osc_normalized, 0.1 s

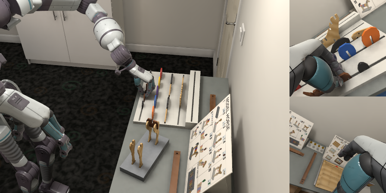R 600 -478 532, 0 0 -100, 100 0 0, 119, tips 21 -14 152, 30 130 154, 6 130 155. L 611 349 35, 4 0 -100, -99 -14 -4, 0, tips 21 -49 153, 34 -69 155, 8 -69 154. Base. Camera 1032 -919 1152, -24 72 -65, 95 30 -2

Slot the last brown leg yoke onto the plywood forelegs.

[0.000, 0.000, 0.000, 0.000, 0.000, 0.000, -1.00, 0.000, 0.000, 0.000, 0.000, 0.000, 0.000, 0.000, 0.000, 0.000, 0.001, 0.000, 0.011, 0.000, 0.000, 0.000, 1.00, 0.000, 0.000, 0.000, 0.000, 0.000, 0.000, 0.000, 0.000, 0.000, 0.000, 0.000, 0.000]
